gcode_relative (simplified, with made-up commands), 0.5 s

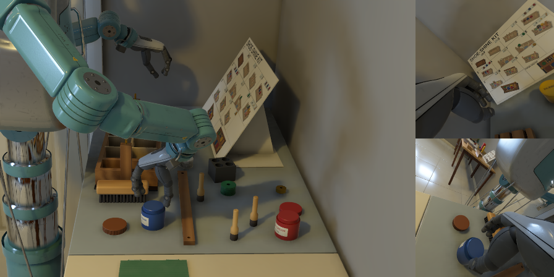R 333 -257 79, 0 0 -100, -77 64 0, 63, tips 15 8 124, 24 86 125, 6 86 125. L 352 367 169, 28 9 -96, -91 -28 -30, 12, tips 15 -33 125, 24 -61 126, 6 -60 125. Base. Camera 325 -1510 800, 9 91 -41, 100 -8 5

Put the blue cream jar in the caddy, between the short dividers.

T1 G91 G1 X0.7 Y0.4 Z-28.0 A0.0 B0.0 C0.0 S63.3
T2 G91 G1 X0.0 Y0.0 Z0.0 A0.0 B0.0 C0.0 S12.6
